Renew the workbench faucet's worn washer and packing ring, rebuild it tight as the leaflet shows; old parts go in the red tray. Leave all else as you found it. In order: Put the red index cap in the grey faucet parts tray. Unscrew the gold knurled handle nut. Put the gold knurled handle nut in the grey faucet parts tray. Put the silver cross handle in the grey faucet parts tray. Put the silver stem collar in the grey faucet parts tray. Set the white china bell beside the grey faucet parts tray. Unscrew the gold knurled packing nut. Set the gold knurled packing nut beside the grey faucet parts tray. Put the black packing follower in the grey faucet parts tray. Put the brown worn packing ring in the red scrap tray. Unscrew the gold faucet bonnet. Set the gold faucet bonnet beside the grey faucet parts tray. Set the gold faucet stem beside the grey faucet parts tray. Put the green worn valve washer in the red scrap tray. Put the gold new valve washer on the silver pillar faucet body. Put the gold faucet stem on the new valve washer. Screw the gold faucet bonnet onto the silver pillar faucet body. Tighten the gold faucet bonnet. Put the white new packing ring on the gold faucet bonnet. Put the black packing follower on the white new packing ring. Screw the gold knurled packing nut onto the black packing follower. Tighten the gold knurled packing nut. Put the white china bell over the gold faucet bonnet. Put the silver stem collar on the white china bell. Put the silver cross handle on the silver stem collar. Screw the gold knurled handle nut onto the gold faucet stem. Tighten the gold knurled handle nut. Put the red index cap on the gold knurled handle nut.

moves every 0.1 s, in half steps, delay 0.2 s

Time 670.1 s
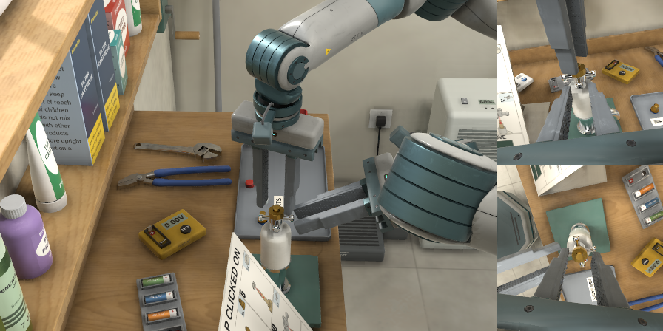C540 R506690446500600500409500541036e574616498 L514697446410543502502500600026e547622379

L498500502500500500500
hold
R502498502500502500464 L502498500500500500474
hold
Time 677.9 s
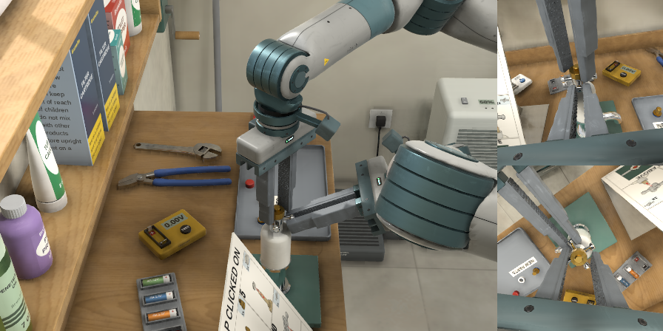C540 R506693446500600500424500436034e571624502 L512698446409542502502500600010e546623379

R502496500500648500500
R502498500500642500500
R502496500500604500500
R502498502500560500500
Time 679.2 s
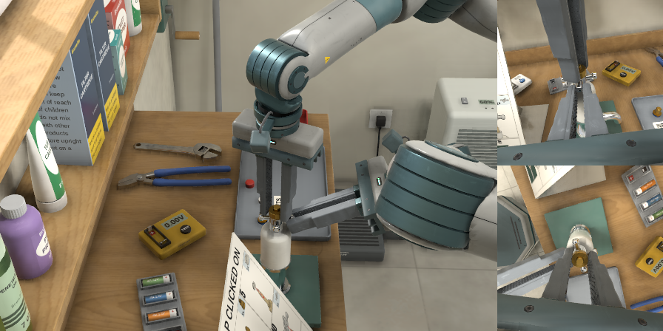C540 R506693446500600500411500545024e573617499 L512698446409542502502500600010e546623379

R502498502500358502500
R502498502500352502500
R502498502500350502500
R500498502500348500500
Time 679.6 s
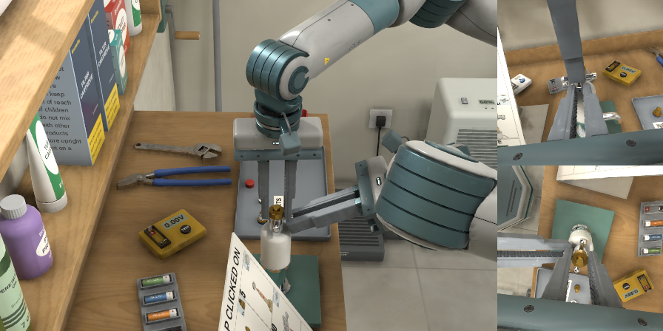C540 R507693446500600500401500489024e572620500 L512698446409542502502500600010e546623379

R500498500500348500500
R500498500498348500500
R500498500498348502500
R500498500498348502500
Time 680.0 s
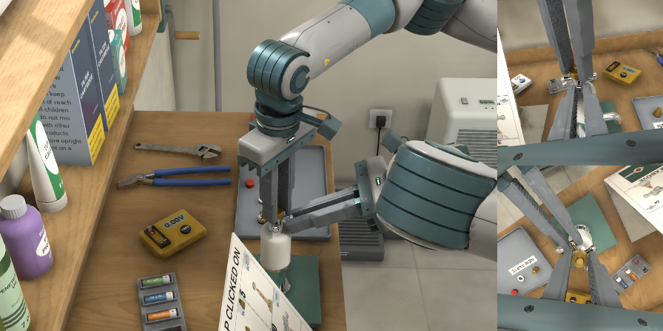C540 R507693446501600500441501419024e570625502 L511698446409542502502500600010e546623379

R500498500498348502500
R500498500498348502500
R500498498498348502500
R500498498498348500500
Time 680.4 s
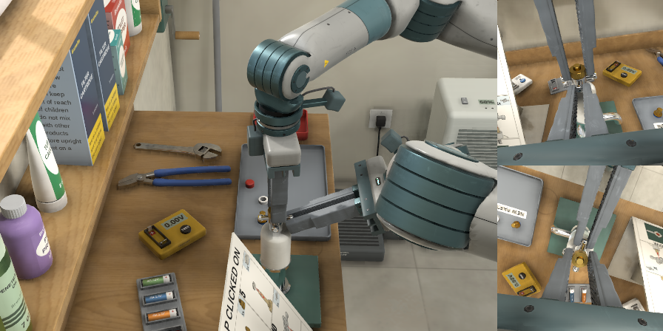C540 R507693446500600500520500402024e569629504 L511698445409542502502500600010e546623379

R500498498498348500500e494518496
R500498496498348500500
R500498496498346500500
R502498496498346500500
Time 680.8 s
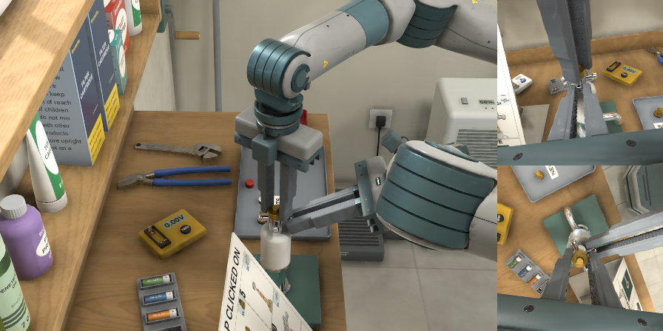C540 R507692446500600500586500449024e568632504 L511698445409542501501500600010e546624379

R502498496498346500500
R502498496498348500500
R502498496500348500500
R504498496500348500500
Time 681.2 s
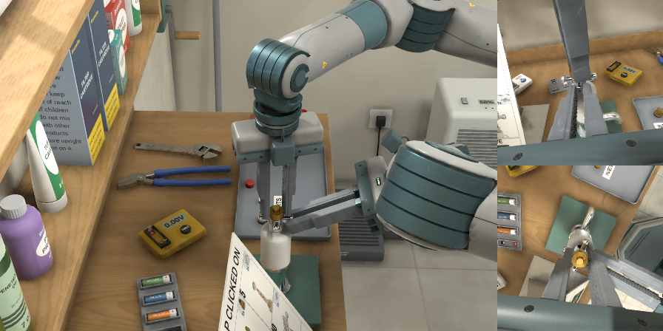C540 R506692446500600500595500531024e568634504 L512698445409542501501500600010e546624379

R504498496500348500500
R504498498500348500500
R504498498500348500500
R504498498500348500500
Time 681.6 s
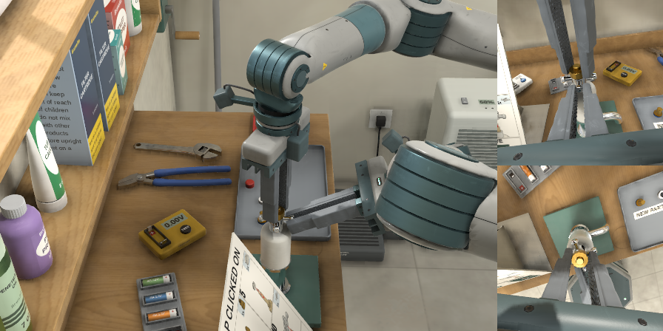C540 R506692446500600500541500591024e567636505 L512698445409542501501500600010e546624379

R504498500500354500500
R504498500500394500500
R502498500500438500500
hold
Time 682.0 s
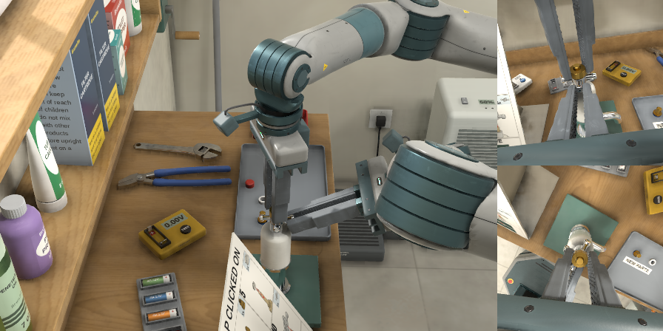C540 R506692446500600500461500592024e567639505 L512698446409542502502500600010e546624379

hold
hold
hold
R502498500500500500510
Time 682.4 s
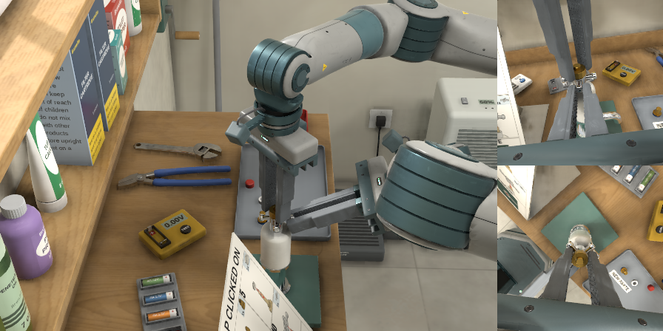C540 R506692446500600500438500578024e566639505 L512698446409542502502500600010e546623379

R504498500500500500509
hold
hold
R502498500500508500500
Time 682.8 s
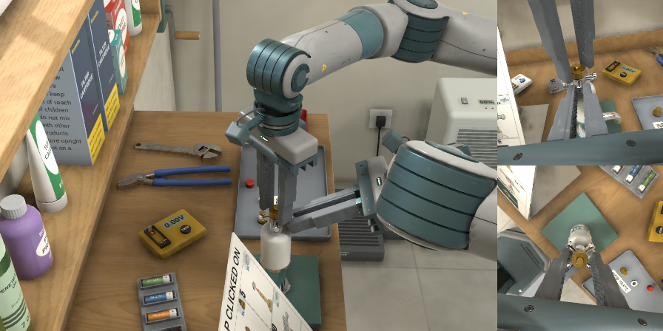C540 R506692446500600500438500578033e566639504 L512698446409542502502500600010e546624379

R502498500500546500500
R502498500500590500500
R502498500500626502500e502488498
R504498500500642502500
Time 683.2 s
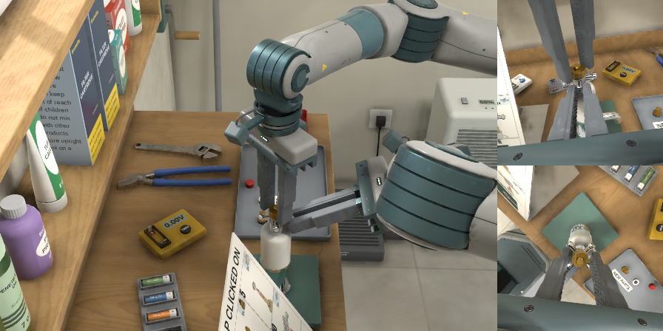C540 R506692446500600500443500582033e566639504 L512698446409542502502500600010e546624379

R504498502500650500500
R504498500500652500500
R502498500500652500500
R502498500500652500500
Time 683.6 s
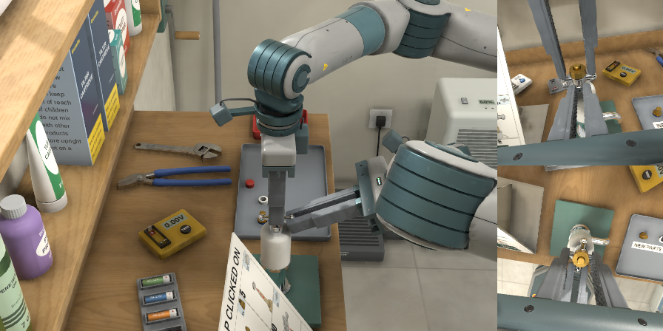C540 R506692446500600500511500599033e567637505 L512698446409542502502500600010e546623379

R502498500500652502500
R504498502500652502500
R504498500500652502500
R502496500498652500500e506482496
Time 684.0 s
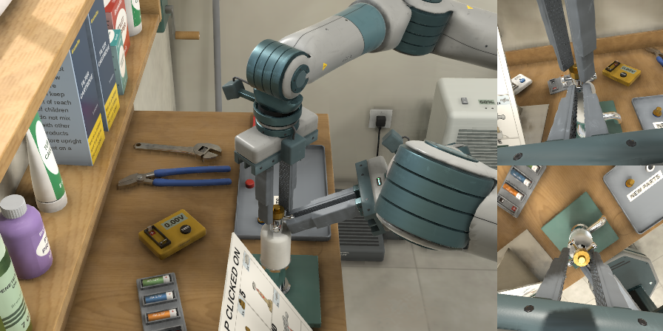C540 R506692446500600500581500558033e567635504 L512698446409542502502500600010e546623379

R502498500498652500500
R502496500500652500500
R504498500500652500500
R504498500500652502500
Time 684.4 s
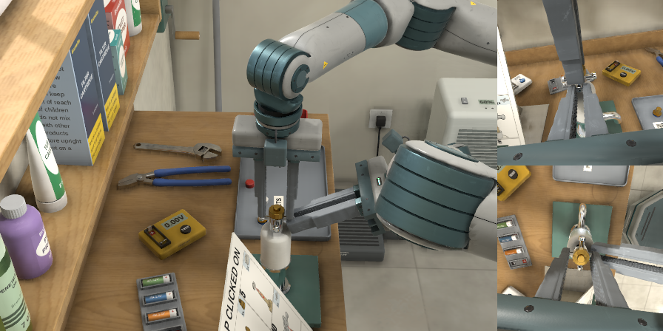C540 R506692446500600500598500478033e568632504 L512698446409542502502500600010e546623379

R504498500500652502500
R502498502500652502500
R502498500500652500500
R502498500500652500500
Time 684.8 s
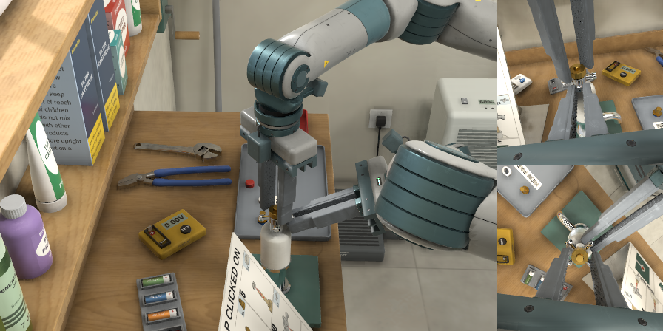C540 R506692446500600500549500413033e569629504 L512698446409542502502500600010e546623379

R502498500500652500500
R504498502500652500500
R504496500500652500500
R502496500500652502500
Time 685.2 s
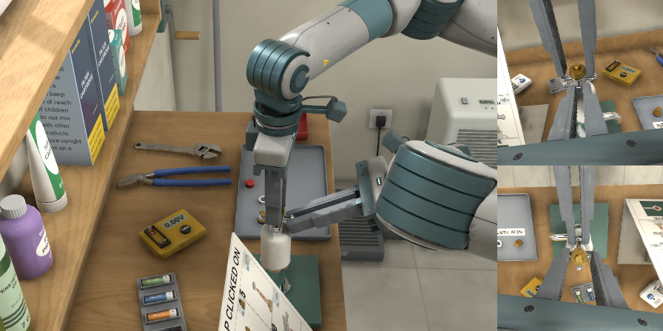C540 R506693446500600500469500405033e570626503 L512698446409542502502500600010e546623379

R504498500500652500500
R502498500500652500500e507476483
R504498500500652500500
R502498500500644500500
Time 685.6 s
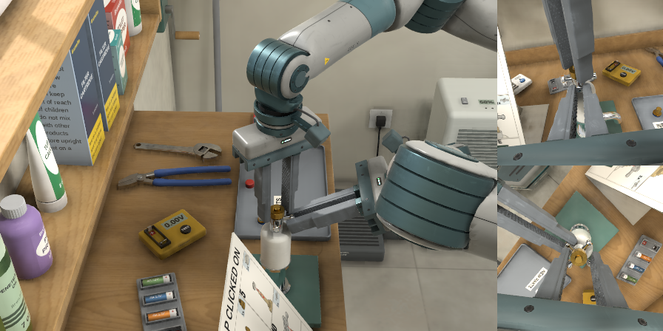C540 R506692446500600500409500460033e571623502 L512698446409542502502500600010e546623379

R504498500500604500500
R502498500500560500500
hold
R502498502500510500467
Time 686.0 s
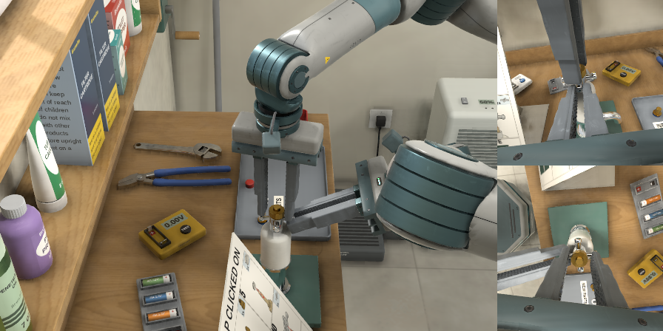C540 R506692446500600500406500535033e573618500 L512698446409542502502500600010e546623379

hold
hold
hold
R504498502500492500500
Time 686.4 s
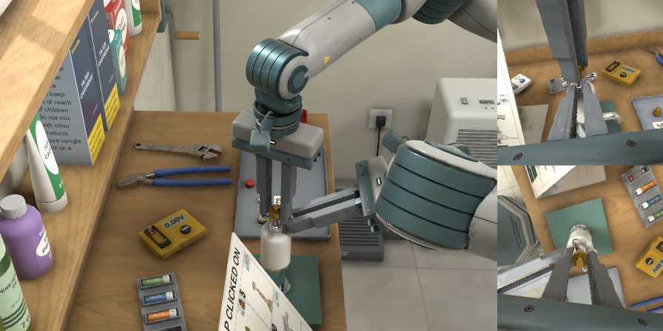C540 R506692446500600500411500545025e573618499 L512698446409542502502500600010e546623379

R504498502500452500500
R504498500500408500500
R502498502500374502500
R502498502500358502500
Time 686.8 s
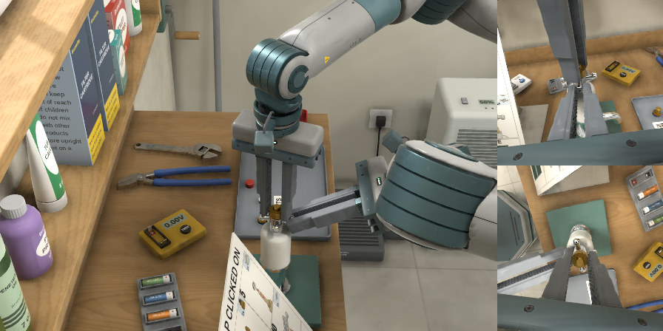C540 R506692446500600500406500534025e573618500 L512698446409542502502500600010e546623379

R502498502500352502500
R500498502500350502500
R500498500500348502500
R500496500500348502500
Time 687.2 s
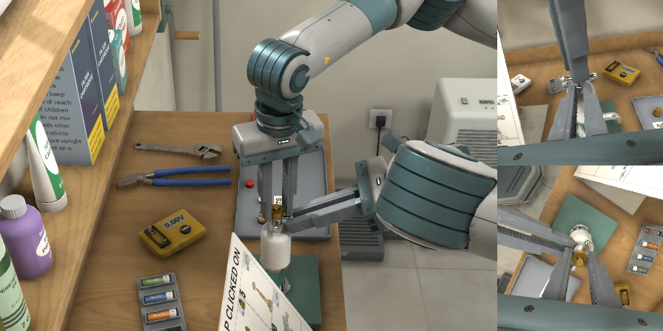C540 R507692446500600500409500459025e571622502 L512698446409542502502500600010e546623379

R500498500500348502500
R500498500500348502500
R500498500500348502500
R498498500498348502500
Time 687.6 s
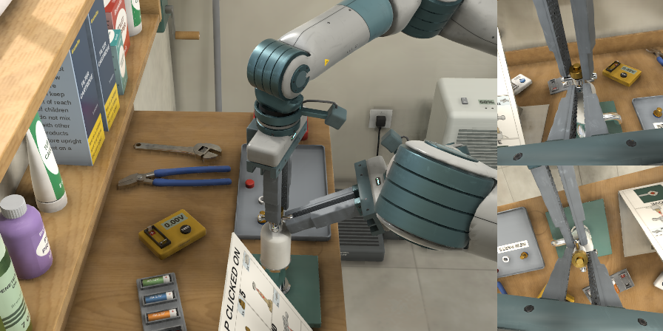C540 R507692446500600500469500405025e570626503 L511698446409542502502500600010e546623379

R498496500498348500500
R500498498498348500500
R500498498498348502500e494518500
R500498498498348502500
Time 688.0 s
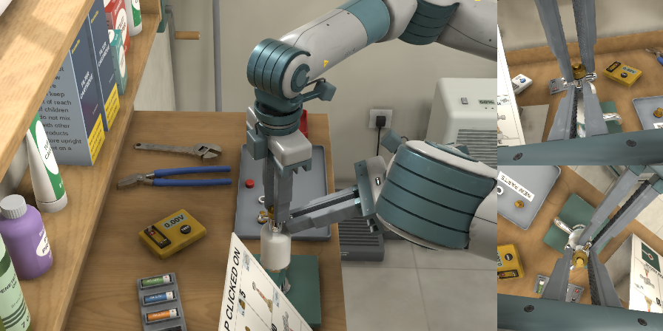C540 R507692446501600500550500413025e569630504 L511698445409542501502500600010e546623379

R500498496498346502500
R500498496500346500500
R500498496500346500500
R502498496500348500500
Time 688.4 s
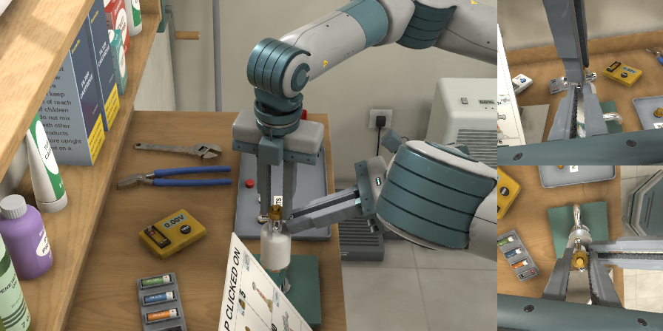C540 R506692446500600500598500479025e568632505 L511698445409542501501500600010e546624379

R502498496498348500500
R502498496498348500500
R502498496498348500500
R504496496500348500500
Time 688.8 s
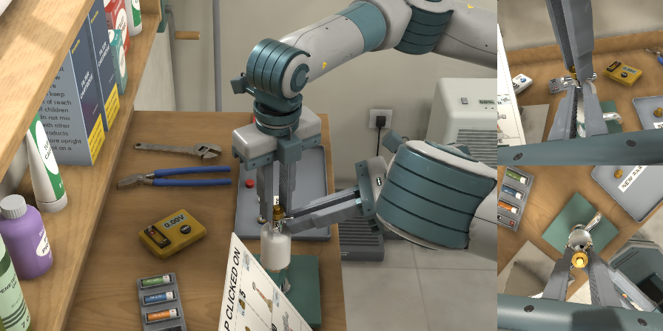C540 R506692446500600500581500559025e567635504 L512698445409542501501500600010e546623379

R504496496500348500500
R504496498500346500500
R504496498500346500500
R504498498498354500500
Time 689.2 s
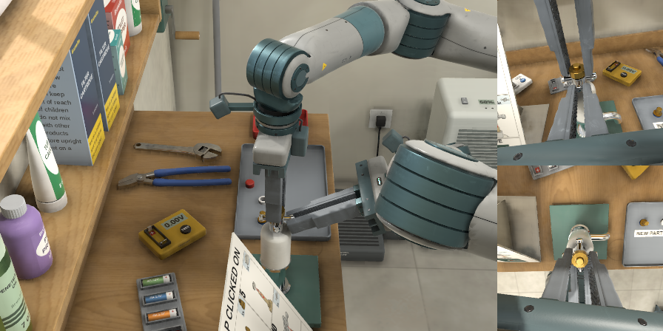C540 R506692446500600500511500599025e567637504 L512698446409542502502500600010e546623379

R504498500498394500500
hold
R502498500500474500500
hold
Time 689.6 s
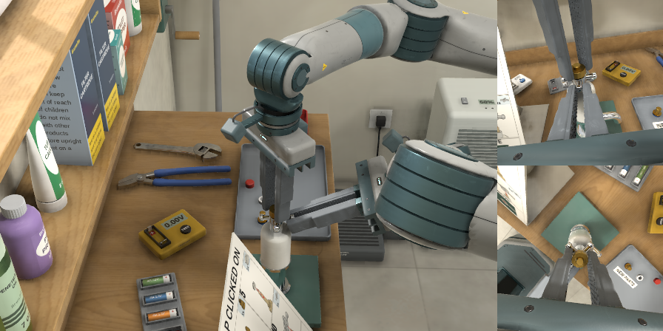C540 R506692446500600500443500582025e566639505 L512698446409542502502500600010e546623379

hold
hold
hold
R504498500500500502510
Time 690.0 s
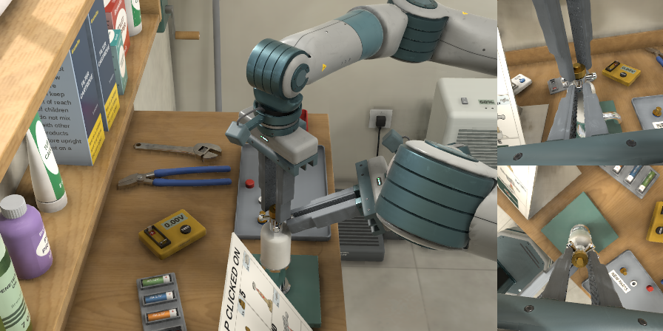C540 R506692446500600500437500578025e566639504 L512698446409542502502500600010e546623379

R504498500500500502509
hold
hold
R502496500500508500500
R502498500500546500500
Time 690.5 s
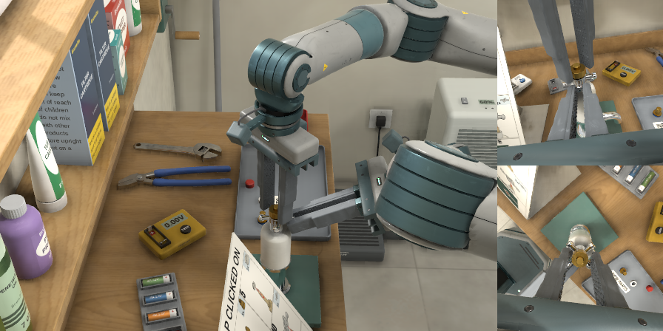C540 R506692446499600500437500578034e566639505 L512698446409542502502500600010e546623379

R502498500500592500500e501492492
R504498500500626500500
R504498500498642500500
R504498500498648500500
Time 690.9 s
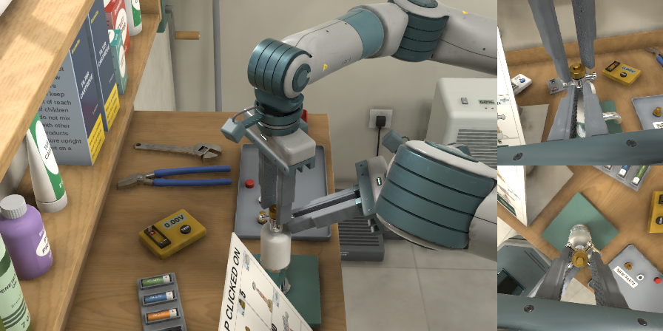C540 R506692446500600500454500589034e566639505 L512698446409542502502500600010e546623379

R502498500500652500500
R502498500500652500500
R502498500500652500500
R502498500500652502500
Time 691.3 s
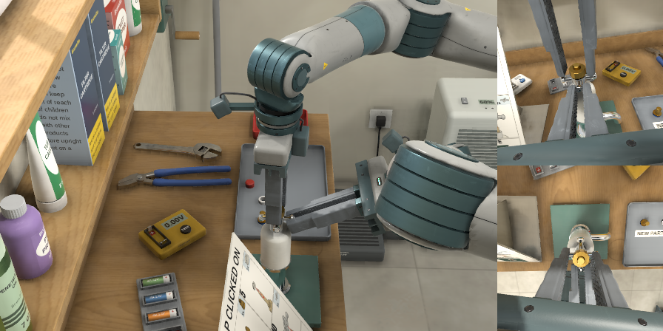C540 R506692446500600500531500595034e567637505 L512698446409542502502500600010e546623379

R504498502500652502500
R504498502500652500500e504486496
R504498500498652500500
R502496500498652500500
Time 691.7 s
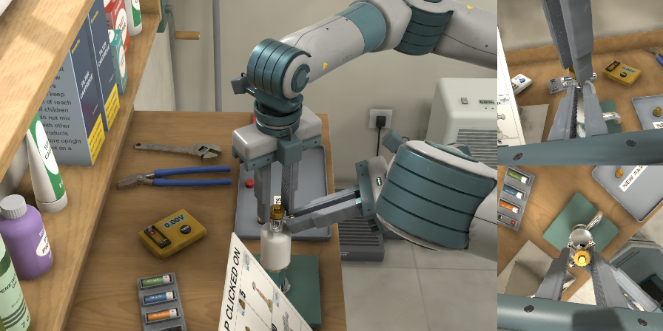C540 R506692446500600500591500540034e567635504 L512698446409542502502500600010e546623379

R502496500500652502500
R502498500500652502500
R504498500500652500500
R504498500500652500500
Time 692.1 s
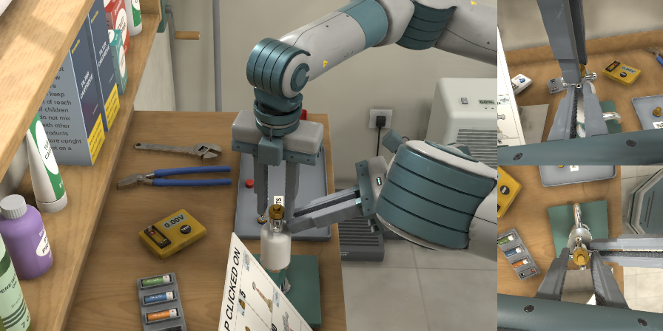C540 R506692446500600500591500459034e568632504 L512698446409542502502500600010e546623379

R504498500500652500500
R502498500500652500500e507480491
R502498500500652500500
R502496500500652502500
